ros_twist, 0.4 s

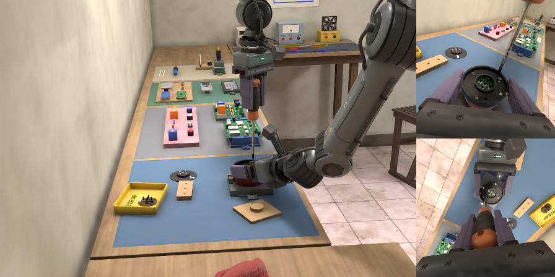R 331 4 216, 1 0 -100, 76 65 1, 33. L 343 30 58, 43 -85 -31, -89 -45 1, 81. Base. Camera 506 1176 544, -5 -94 -33, -100 7 -4

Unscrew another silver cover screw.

right_twist: {linear: {x: -0.010, y: -0.006, z: -0.007}, angular: {x: 0.00, y: -0.01, z: 0.09}}
right_gripper: {position: 0.020}
left_twist: {linear: {x: 0.000, y: 0.000, z: 0.000}, angular: {x: 0.00, y: 0.00, z: 0.00}}
left_gripper: {position: 0.072}
cmd_vel: {linear: {x: 0.000, y: 0.000}, angular: {z: 0.000}}
